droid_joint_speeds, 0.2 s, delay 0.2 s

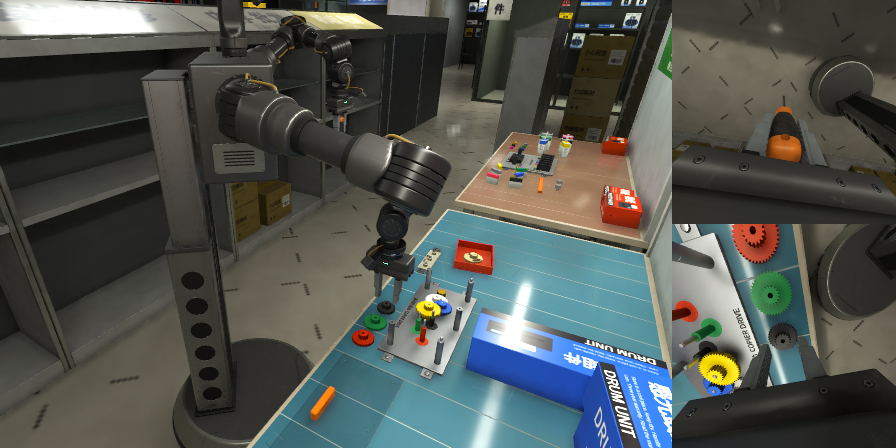R joints 80 50 -115 119 -64 -21 -72, 383 -324 44, 0 0 -100, -74 67 0, 38. L joints 129 57 -125 130 -76 14 114, 401 380 290, 0 0 -100, -69 -72 0, 33. Torso joints 806. Base. Camera 86 -1112 661, 18 87 -45, 98 -19 2

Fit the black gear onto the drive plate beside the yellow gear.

[-0.01, 0.00, 0.00, -0.01, 0.01, -0.01, -0.02, 0.66, 0.00, 0.00, 0.00, 0.00, 0.00, 0.00, 0.00, 0.99, 0.000, 0.000, 0.000, 0.00]
